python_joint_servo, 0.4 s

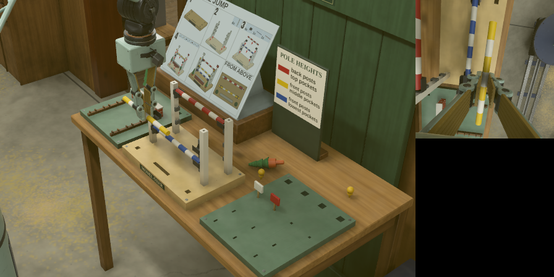R joints -20 41 115 3 23 -73, 682 241 974, 0 2 -100, -100 0 0, 14. Torso joints 237. Camera -106 -1128 1938, 50 66 -56, 80 -60 -1
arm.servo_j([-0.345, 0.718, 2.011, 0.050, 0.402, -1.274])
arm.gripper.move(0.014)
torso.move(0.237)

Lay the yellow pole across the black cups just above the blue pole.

arm.servo_j([-0.239, 0.709, 2.009, 0.013, 0.422, -1.345])
arm.gripper.move(0.000)
